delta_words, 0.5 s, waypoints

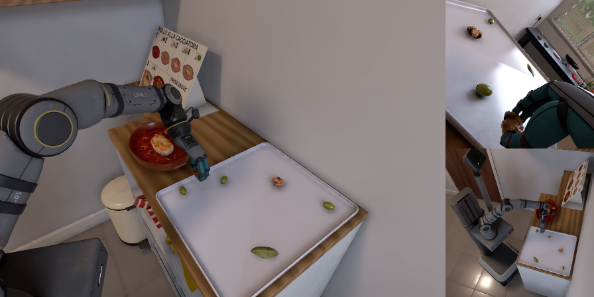R -69 477 496, 5 100 -8, 59 -9 -80, 26, tips 12 19 105, 18 59 106, 4 57 106. Base. Camera 524, -1 62 78, 100 1 0

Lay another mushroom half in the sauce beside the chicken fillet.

R left 19 up 36 away 37 tipnear 1 ccw 35 tipright 2 close 3t500501499i500498500m500500500
